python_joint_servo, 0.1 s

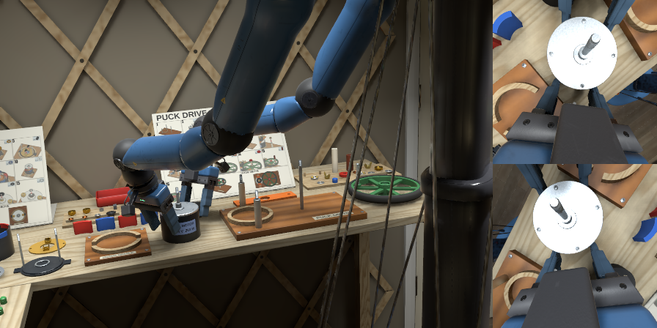R joints -9 24 57 23 -79 -85, 562 -53 51, 0 39 -92, 100 0 0, 58. L joints -8 23 58 23 -79 -86, 562 64 51, 0 -39 -92, -100 -1 0, 57. Torso joints 834. Base. Camera -305 978 531, 54 -80 -26, -84 -54 -7
right.servo_j([-0.154, 0.420, 0.995, 0.407, -1.372, -1.490])
right.gripper.move(0.058)
left.servo_j([-0.131, 0.409, 1.014, 0.407, -1.381, -1.503])
left.gripper.move(0.057)
torso.move(0.834)
base.move(0.000, 0.000, 0.000)

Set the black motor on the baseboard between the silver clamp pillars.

right.servo_j([-0.176, 0.432, 0.965, 0.446, -1.344, -1.490])
right.gripper.move(0.056)
left.servo_j([-0.149, 0.417, 0.989, 0.445, -1.356, -1.504])
left.gripper.move(0.056)
